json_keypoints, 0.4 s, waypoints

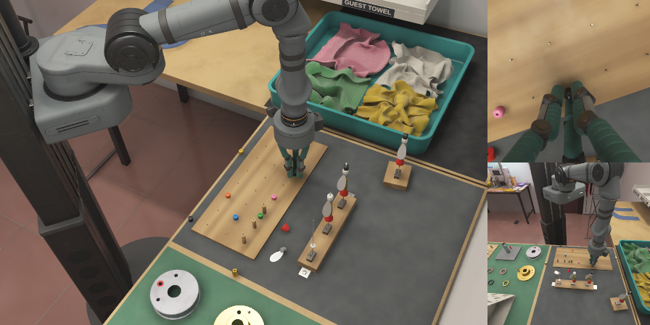R 508 -146 823, 0 0 -100, 49 87 0, 13. Base. Camera 185 -996 1908, 14 64 -75, 95 -31 -9
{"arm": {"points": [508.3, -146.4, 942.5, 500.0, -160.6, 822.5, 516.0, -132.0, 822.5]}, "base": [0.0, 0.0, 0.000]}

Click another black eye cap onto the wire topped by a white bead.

{"arm": {"points": [507.6, -146.3, 942.2, 502.4, -155.2, 822.2, 512.3, -137.5, 822.2]}, "base": [-0.2, -0.2, 0.000]}
